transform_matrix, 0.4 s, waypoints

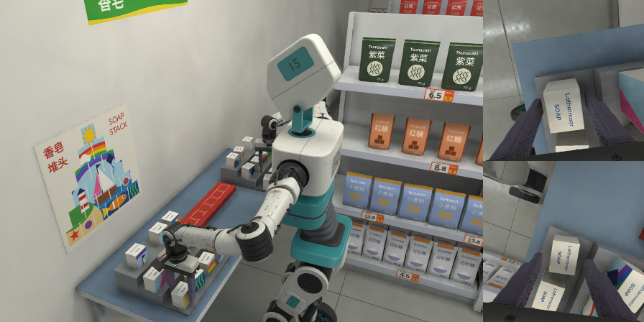R 301 -288 107, 0 0 -100, 98 19 -1, 66. L 317 508 48, 0 0 -100, 100 -2 0, 66. Base. Camera -263 1269 1059, 37 -80 -48, -91 -41 -2
right matrix: -0.190 0.982 -0.005 0.301 0.982 0.190 -0.003 -0.288 -0.002 -0.005 -1.000 0.107; gripper: 0.066
left matrix: 0.018 1.000 0.002 0.317 1.000 -0.018 -0.001 0.508 -0.001 0.002 -1.000 0.048; gripper: 0.066
base: 0.000 0.000 0.000

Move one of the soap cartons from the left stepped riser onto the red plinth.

right matrix: -0.190 0.982 -0.005 0.302 0.982 0.190 -0.003 -0.288 -0.002 -0.005 -1.000 0.107
left matrix: 0.018 1.000 0.003 0.317 1.000 -0.018 -0.001 0.508 -0.001 0.003 -1.000 0.049; gripper: 0.043
